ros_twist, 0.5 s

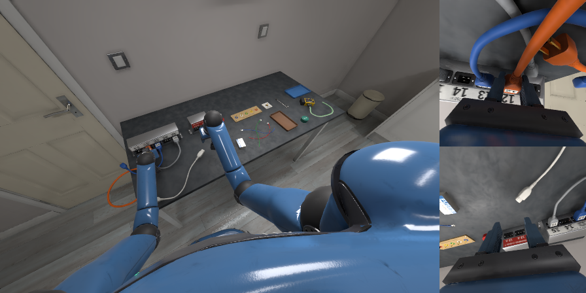R 606 -117 160, 36 6 -93, -8 100 3, 49. L 696 225 43, 72 13 -68, -19 98 0, 33. Camera 100 -22 779, 56 -18 -80, -31 -95 0

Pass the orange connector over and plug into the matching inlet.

right_twist: {linear: {x: -0.001, y: 0.000, z: 0.000}, angular: {x: 0.00, y: 0.00, z: 0.00}}
right_gripper: {position: 0.049}
left_twist: {linear: {x: 0.014, y: 0.004, z: 0.001}, angular: {x: 0.00, y: 0.00, z: 0.00}}
left_gripper: {position: 0.000}
